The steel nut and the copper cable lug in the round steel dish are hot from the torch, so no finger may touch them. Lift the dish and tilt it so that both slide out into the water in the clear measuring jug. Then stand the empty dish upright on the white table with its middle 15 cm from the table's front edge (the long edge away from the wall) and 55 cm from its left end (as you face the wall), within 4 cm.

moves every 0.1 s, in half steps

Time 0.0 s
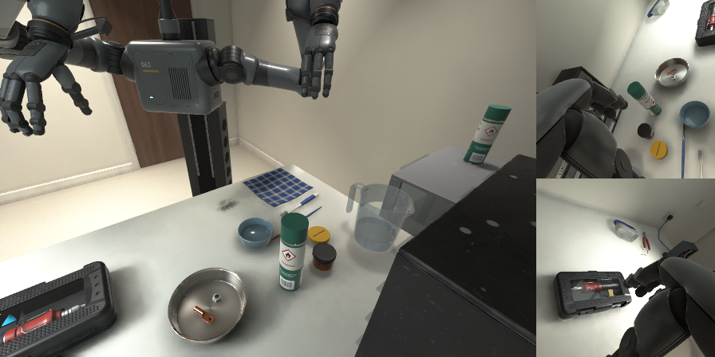C531 R399538368500600500482500402096t517487622i529606624m506607625r482607621e326505436 L527528405500600499518501598096t517513622i529394623m506393625r482393621e540541494

hold
Le499506494
Le498518486
R500500500 Le497526478
L500500498t500498501i500502501m500503500r500503500e497526478
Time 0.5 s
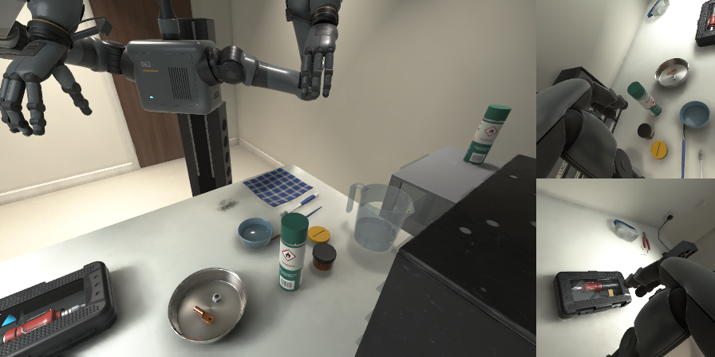C531 R399538368500600500482500402096t517487622i529606624m506607625r482607621e326505436 L527528404500600499518501598096t517513622i529394623m506393625r482393621e539544491

L494508489498498500500t500492502i499508501m500508500r501508500e498516484
L484518476496496501500t500489501i499511501m500512500r501512500
L473534456494494499500t500489501i499512500m500512500r501512500
L464548435492492499500t500488500i499511500m500512500r501512500
L453562416488488500500t500488500i499512500m500512500r501512500e498508484
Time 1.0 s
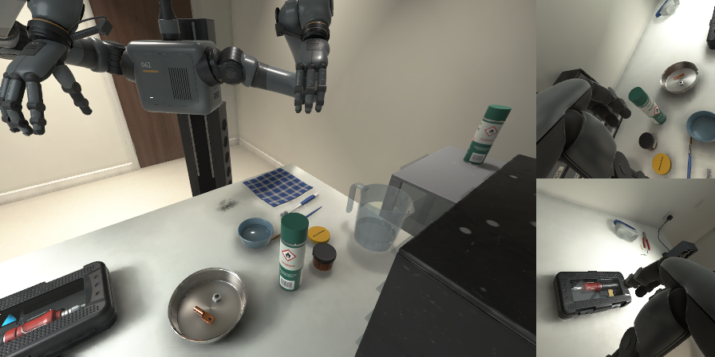C531 R399537368500600500482500402096t517487622i529606624m506607625r482607621e326505436 L521537393500600494513506599069t517496624i527412625m506411625r484411621e539546488

L445570405486486498500t500489500i499512500m500512500r501512500e498506476
L442574402484488499500t500489500i499512500m500512500r501512500e502492473
L444574401484488500500t500490500i500505500m500505500r500505500
L442576404484486500500t500498500i500504500m500505500r500505500
L439576410484486500500t500498500
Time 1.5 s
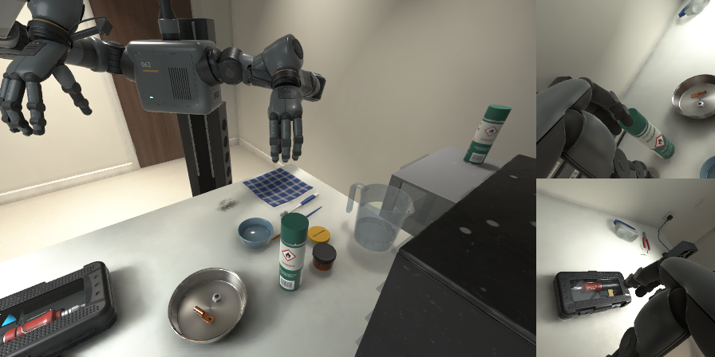C531 R399538368500600500482500402096t517487622i529606624m506607625r482607621e326505436 L505557366503598482500518598043t517484624i526424625m506424625r485424621e540543479

L433580419486488500500t500499500i500503500m500501500r500502500
L426584429486488500500t501487498i499508499m500503499e490504433
L422588441486488500500t500498500i500501500m500501500e477542433
L415590450486488500500i500498500e461576433
L410592455486488500500
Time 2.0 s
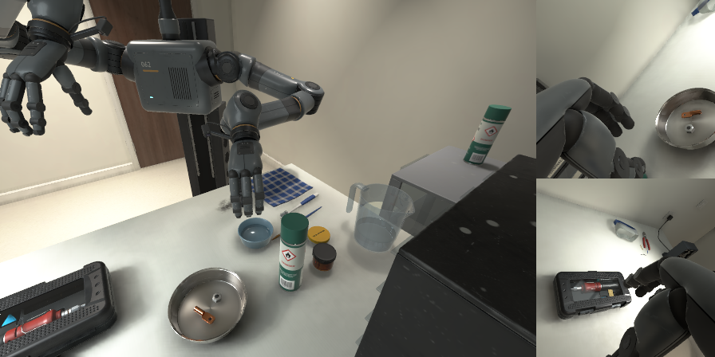C531 R399537368500600500482500402096t517487622i529606624m506607625r482607621e326505436 L485580348507596471489529595037t517480624i526427625m506426625r485425621e535548461

L408592456488490500500
L417584460490492502500
L428570467490492502500
L448552478492494499500
L468532487
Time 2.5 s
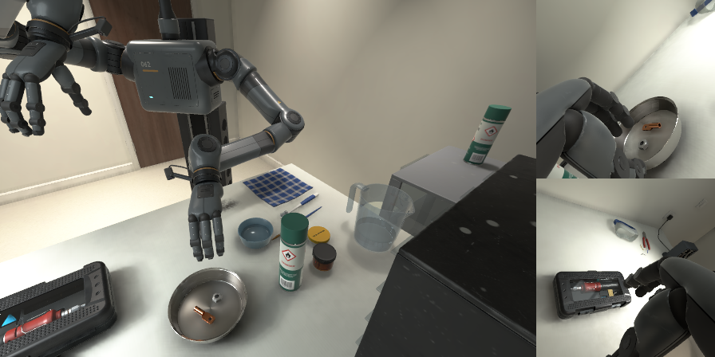C531 R398538367500600500482500402096t517487622i529606624m506607625r482607621e326505436 L466599339510593465483537591039t517481624i526426625m506426625r485425621e518569449

L485514492498498500500
hold
hold
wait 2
L502508500t500497500i500503500m500503500r500503500
L503520495t500494500i500505500m500505500r500505500
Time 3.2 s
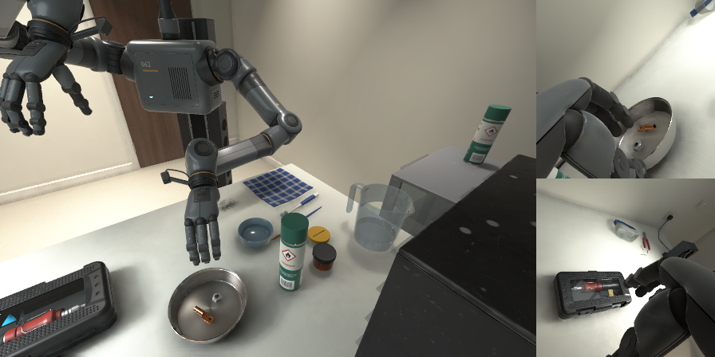C531 R399538368500600500482500402096t517487622i529606624m506607625r482607621e326505436 L465600339510593464482537591038t517480624i526426625m506426625r485426621e515571448

L503532493m500505500r500505500e498504500
L503542491t500495499m500501500
L504546489498502500500t501486497i499508499m500504499
L503542491t500497500i500502500m500501500r500501500
L503532495t499504501i500499500
